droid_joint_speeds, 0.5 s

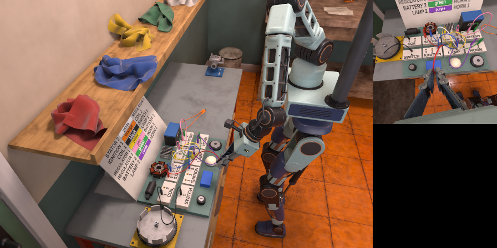R joints -51 41 25 114 -77 45 125, 316 424 936, 50 1 -86, 14 -99 7, 8. Torso joints 435. Base. Camera 244 1104 1721, 21 -72 -66, -97 -25 -3

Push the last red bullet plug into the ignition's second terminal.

[0.28, 0.16, -0.12, -0.42, 0.14, -0.14, -0.33, 1.00, 0.000, 0.000, 0.000, 0.000]
